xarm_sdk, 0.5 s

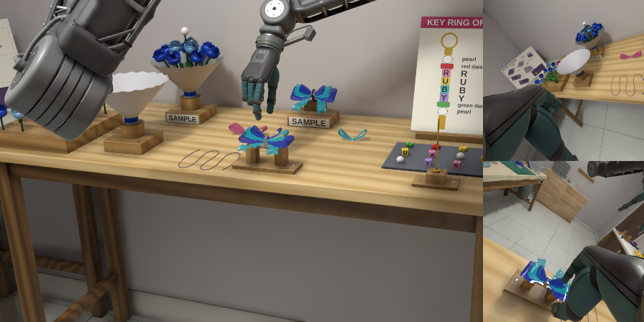R 381 -220 920, 1 1 -100, -21 98 1, 22, tips 15 21 124, 15 73 125, 7 44 74, -10 40 66. L 441 160 1065, 0 -1 -100, -91 42 0, 96, tips 15 12 123, 21 -106 124, 4 -106 125, -13 -107 122. Base. Camera -611 885 1348, 65 -67 -34, -73 -68 -6
right.set_servo_cartesian([381.0, -220.3, 920.0, 179.4, 0.7, -167.6])
right.set_gripper_position(198)
right.move_thumb(14.6, 20.9, 124.4)
right.move_index(14.8, 73.0, 125.0)
right.move_middle(6.6, 43.5, 73.8)
right.move_ring(-9.9, 40.1, 65.7)
left.set_servo_cartesian([440.6, 159.6, 1064.7, -179.9, -0.3, -115.0])
left.set_gripper_position(850)
left.move_thumb(15.1, 12.0, 123.1)
left.move_index(21.1, -105.6, 124.2)
left.move_middle(4.0, -106.2, 125.3)
left.move_ring(-12.5, -106.9, 121.6)
base.move(0.0, 0.0, 0.0)

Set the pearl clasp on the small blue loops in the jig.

right.set_servo_cartesian([384.3, -272.5, 858.3, 180.1, 0.5, -178.1])
right.set_gripper_position(199)
right.move_thumb(14.8, 20.6, 124.4)
right.move_index(14.8, 73.2, 124.9)
right.move_middle(6.6, 43.6, 73.9)
right.move_ring(-9.9, 40.2, 65.0)
left.set_servo_cartesian([440.0, 159.3, 1064.8, -179.9, -0.3, -115.0])
left.move_thumb(15.0, 12.0, 123.1)
